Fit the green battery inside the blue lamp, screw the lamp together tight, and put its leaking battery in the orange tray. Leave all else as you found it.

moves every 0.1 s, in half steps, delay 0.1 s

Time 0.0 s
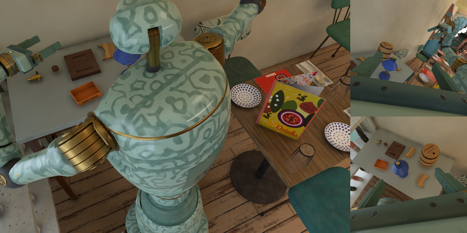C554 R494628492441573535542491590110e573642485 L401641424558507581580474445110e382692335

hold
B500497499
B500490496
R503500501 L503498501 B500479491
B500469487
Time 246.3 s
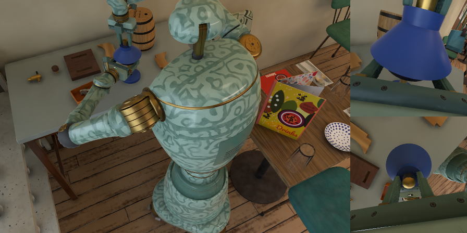C554 R445702497500600499598500481036e517636501 L447726500545508589589499455089e407713381

R502498499500382500500
R499498498500380500500
R499498498500380500500
R501500497500382500500
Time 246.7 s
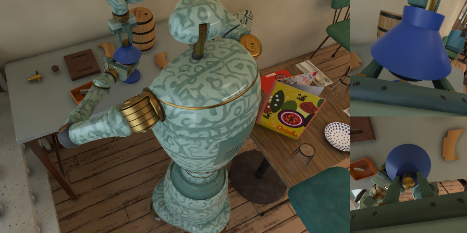C554 R445702497500600499585501553036e517637502 L447726500545508589589499455089e407713381

R502500499500380500500
R502498499500380500500
R499498498500380500500
R501498497500380500500
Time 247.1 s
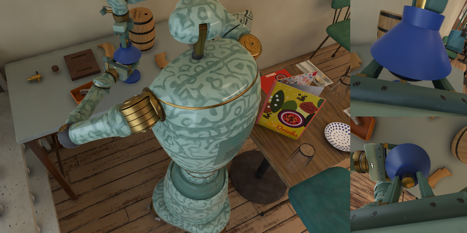C554 R445702497500600499505501600036e517638503 L447726500545508589589499455089e407713381

R502500499500382500500
R502500499500380500500
R500498500500380500500
R500498500500380500500
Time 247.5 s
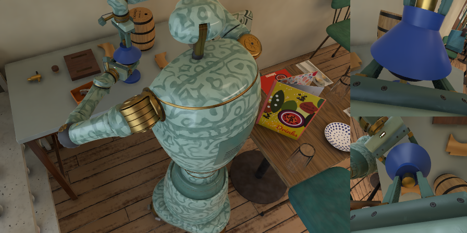C554 R445702497499600500428500569036e517639504 L447726500545508589589499455089e407713381

R500498500500382500500
R501500497500382500500
R501498497500384500500
R502498499501400497500
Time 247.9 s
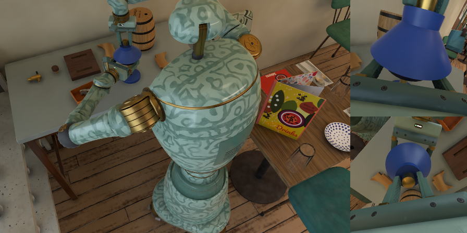C554 R445702497499600499400499491036e517639504 L447726500545508589589499455089e407713381

R502498499501422497500
R501500497500456500500
hold
R500498500500498500500
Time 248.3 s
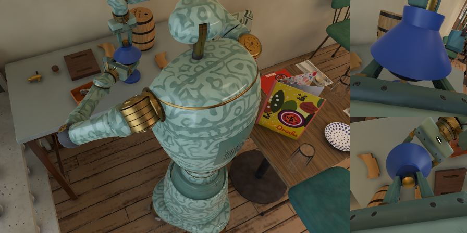C554 R445702497499600499415499447036e517639504 L447726500545508589589499455089e407713381

hold
hold
R502500499500500500464
hold
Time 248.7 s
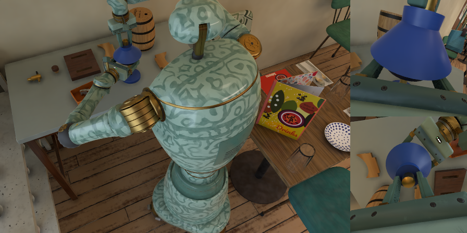C554 R445702497499600499415499447036e517639504 L447726500545508589589499455089e407713381

hold
hold
R501498497500506500500
R501498497500530500500
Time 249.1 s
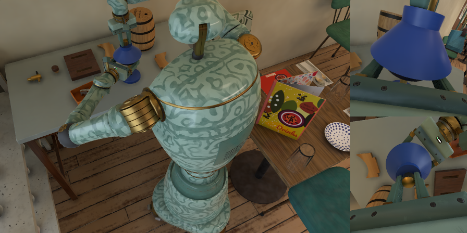C554 R445702497499600499415499447025e517640504 L447726500545508589589499455089e407713381

R502498499500558500500
R502498499500586500500
R502498499501606502500
R501498497501618502500e503492497
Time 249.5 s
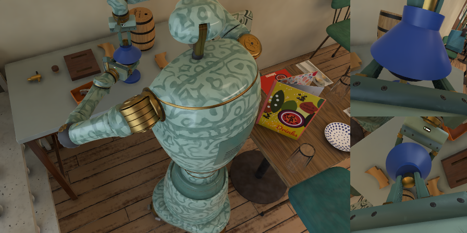C554 R445702497500600499400499491025e517639504 L447726500545508589589499455089e407713381

R501498497501620502500
R499498498501618502500
R500498500501618502500
R500498500501618502500
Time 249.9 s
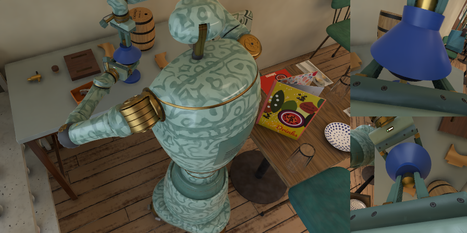C554 R445702497500600499428500569025e517639504 L447726500545508589589499455089e407713381

R500498500503620501500
R500498500503620501500
R500498500503620501500
R500498500503620501500
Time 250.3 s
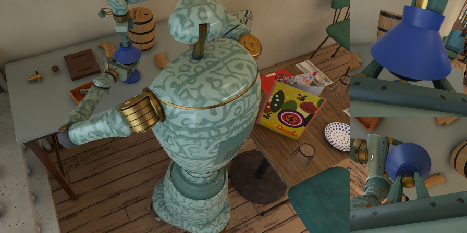C554 R445702497500600499506501600025e517638503 L447726500545508589589499455089e407713381

R500498500502620499500e497490491
R500498500502620499500
R500498500502618499500
R501498502502618499500
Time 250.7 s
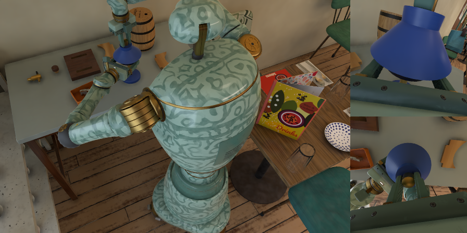C554 R445702497500600499580501561025e517637502 L447726500545508589589499455089e407713381

R501498502502620499500
R501498502502620499500
R503500501502620499500
R503500501502620499500
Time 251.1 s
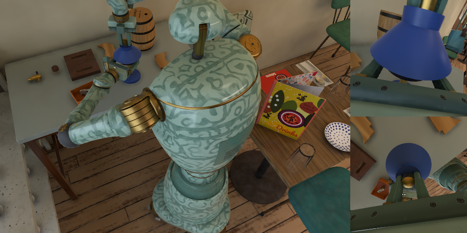C554 R445702497499600498598500480025e517636502 L447726500545508589589499455089e407713381

R503498501502620499500
R503498501500620500500
R503498501500616500500e499488490
R503500501500600500500
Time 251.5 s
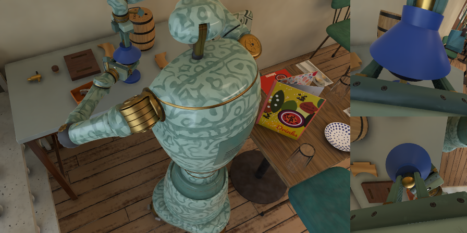C554 R445702497499600499549499413025e517635501 L447726500545508589589499455089e407713381

R503500501500578500500
R503500501500546500500
hold
hold
